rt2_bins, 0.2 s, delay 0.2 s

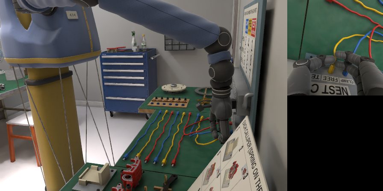R 951 -252 87, 1 14 -99, -41 91 12, 0, tips 0 -11 158, 15 8 162, -15 9 161. Base. Camera 1048 -1068 499, -42 86 -29, 90 43 -5

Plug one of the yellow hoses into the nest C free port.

0 125 128 128 128 128 128 255 128 128 128 128 128 128 128 128 128 128 128 128
